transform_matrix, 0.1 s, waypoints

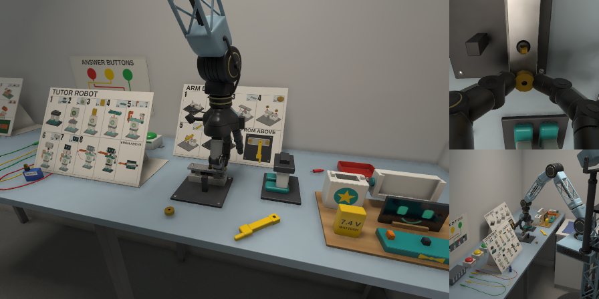R 714 -46 76, 5 0 -100, 97 25 5, 17, tips 0 -21 175, 30 97 175, 0 19 177, -30 103 173. Base. Camera 248 -341 369, 78 48 -41, 53 -85 0
matrix: -0.248 0.967 0.053 0.714 0.969 0.248 0.004 -0.046 -0.009 0.053 -0.999 0.076; gripper: 0.017; thumb: 0.000 -0.021 0.175; index: 0.030 0.097 0.175; middle: 0.000 0.019 0.177; ring: -0.030 0.103 0.173
base: 0.000 0.000 0.000

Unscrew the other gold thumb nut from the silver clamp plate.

matrix: -0.691 0.722 0.035 0.714 0.723 0.690 0.036 -0.046 0.001 0.050 -0.999 0.075; gripper: 0.003; thumb: 0.000 0.009 0.159; index: 0.030 0.095 0.176; middle: 0.000 -0.027 0.149; ring: -0.030 0.098 0.175
